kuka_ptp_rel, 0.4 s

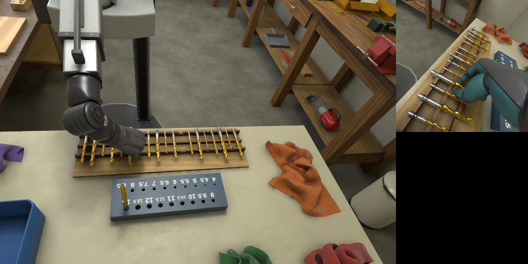R joints -2 72 75 32 -83 -88, 517 112 829, -24 -9 -97, 4 99 -11, 0, tips 21 36 122, 21 58 122, 6 29 74, -9 26 81, -17 28 71. Torso joints 705. Base. Camera 988 141 1468, -61 24 -75, 19 97 15

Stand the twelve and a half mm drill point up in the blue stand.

PTP_REL {A1 0.02, A2 1.11, A3 -3.3, A4 -0.07, A5 -0.95, A6 0.58}
